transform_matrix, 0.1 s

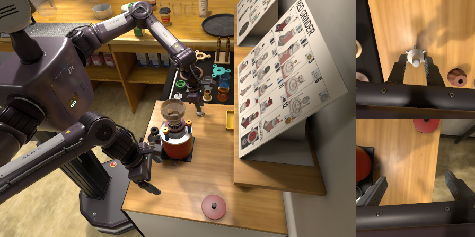R 493 -238 197, 37 7 -93, 17 -99 -1, 100. L 591 218 50, 20 -4 -98, -18 -98 0, 31. Base. Camera 659 -541 856, -16 63 -76, 98 16 -7
right matrix: 0.914 0.168 0.370 0.493 0.154 -0.986 0.068 -0.238 0.376 -0.005 -0.927 0.197; gripper: 0.100
left matrix: 0.963 -0.181 0.201 0.591 -0.178 -0.983 -0.037 0.218 0.205 0.000 -0.979 0.050; gripper: 0.031
base: 0.000 0.000 0.000

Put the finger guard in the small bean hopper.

right matrix: 0.914 0.168 0.370 0.493 0.154 -0.986 0.068 -0.239 0.376 -0.005 -0.927 0.197
left matrix: 0.961 -0.181 0.207 0.590 -0.177 -0.983 -0.038 0.218 0.211 0.000 -0.978 0.050; gripper: 0.000
